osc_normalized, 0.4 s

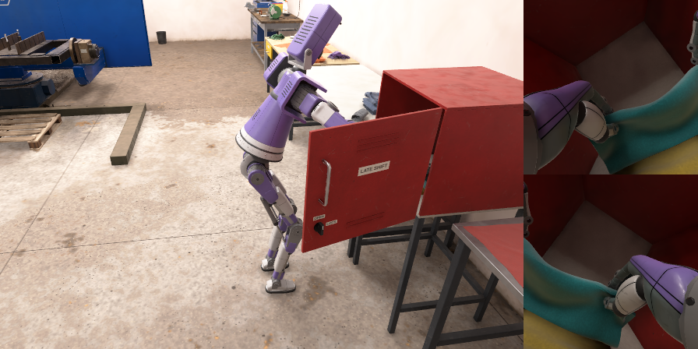R 625 -293 875, 75 7 -65, 66 -1 76, 4, tips 17 43 122, 21 62 126, 4 61 125, -13 57 121. L 625 -96 877, 76 -8 -65, -65 0 -76, 4, tips 17 -41 123, 21 -60 126, 3 -59 125, -13 -53 122. Base. Camera -361 -1700 1742, 13 86 -50, 99 -15 0

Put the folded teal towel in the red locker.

[-0.087, 0.001, -0.158, 0.004, 0.163, 0.000, 1.00, 0.000, 0.000, 0.000, 0.000, 0.000, 0.000, 0.000, 0.000, 0.000, 0.000, 0.000, 0.000, -0.087, 0.001, -0.158, 0.002, 0.166, 0.000, 1.00, 0.000, 0.000, 0.000, 0.000, 0.000, 0.000, 0.000, 0.000, 0.000, 0.000, 0.000, 0.000, 0.000, 0.000, 0.000]
